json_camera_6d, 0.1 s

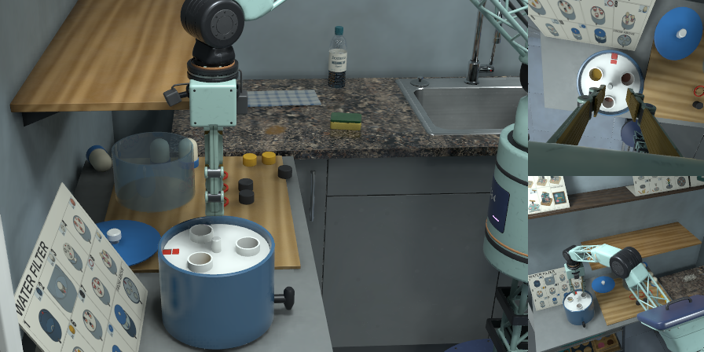R -93 37 1475, -2 90 44, -6 -44 89, 54. Camera 946, 0 -90 -45
{"arm": {"position": [-0.093, 0.037, 1.475], "rotation": [-0.998, 0.010, -0.056, -0.055, -0.443, 0.895], "gripper": 0.054}}

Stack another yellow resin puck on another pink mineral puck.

{"arm": {"position": [-0.077, -0.001, 1.523], "rotation": [-0.999, 0.022, -0.049, -0.054, -0.450, 0.892], "gripper": 0.054}}
